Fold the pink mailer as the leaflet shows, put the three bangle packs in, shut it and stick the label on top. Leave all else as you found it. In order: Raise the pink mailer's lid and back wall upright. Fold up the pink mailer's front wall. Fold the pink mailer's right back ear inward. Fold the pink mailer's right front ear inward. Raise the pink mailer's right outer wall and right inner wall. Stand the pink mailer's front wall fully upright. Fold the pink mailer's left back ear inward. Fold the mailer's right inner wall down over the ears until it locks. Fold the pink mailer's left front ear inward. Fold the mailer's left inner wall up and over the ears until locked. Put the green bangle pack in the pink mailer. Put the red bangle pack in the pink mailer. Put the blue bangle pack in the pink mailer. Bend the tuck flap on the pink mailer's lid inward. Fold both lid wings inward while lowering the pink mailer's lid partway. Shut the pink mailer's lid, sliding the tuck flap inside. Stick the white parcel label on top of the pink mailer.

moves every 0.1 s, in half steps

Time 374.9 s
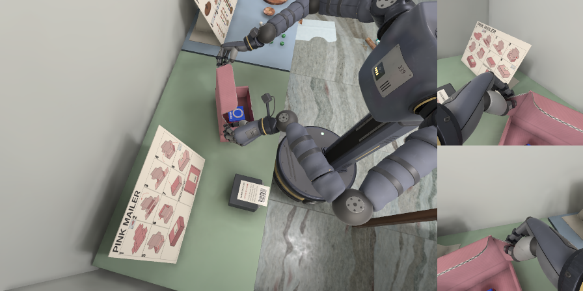C568 R503698420454564439419497558000t515538624i520550625m504551625r487550622l472549609e603676491 L509698349443564552569503572000t515463624i521450625m504449625r487449623l472451609e588660270

R515508486484528511500 L513506517515474514500
R514508485483528513500i500491496m500495498 L512506519514474515500e500556535
R513508482483526513500 L513506522514476515500e506568541
R511506481482524515500 L512506523515478518500e511570544
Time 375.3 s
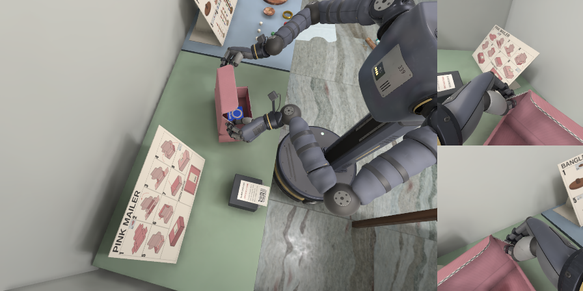C568 R506699417436552443432497573000t515538624i521551626m503550625r487549622l472549609e607686486 L511699352427551545553502584000t515462624i521449626m504449625r488450622l472451609e588671277

R511506478480522518500 L508506526515480521500e513570548
R509506473481518519500 L507506530514484520500e514564550
R507504465486514515500 L505504538510488518500e513556552
R512508465490508513500i498488495 L509508538507494516500e516550547
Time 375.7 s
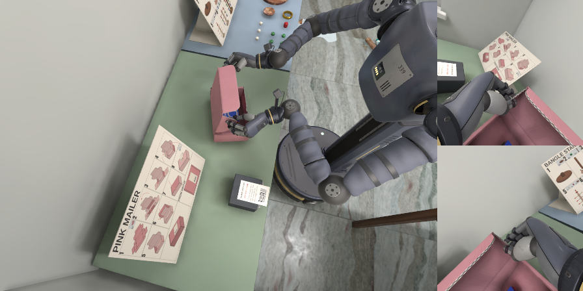C568 R508699413423537448443497582000t516538624i522555626m503552626r487548621l472549609e610696478 L512699356415536537541502591000t517461624i522445627m504447625r488452622l472451609e591685287

R525518473494500513500 L524518533503502514500e527550528
R536526482496496514500t499518493m502491496r500499500 L537524527501506514500t500483493m500506497r500502499e538550514
R542528485495494516500 L544526524500508516500e543548510
R541532487496494514500i500484494m501491496e553530490 L539530524499508513500e543544510
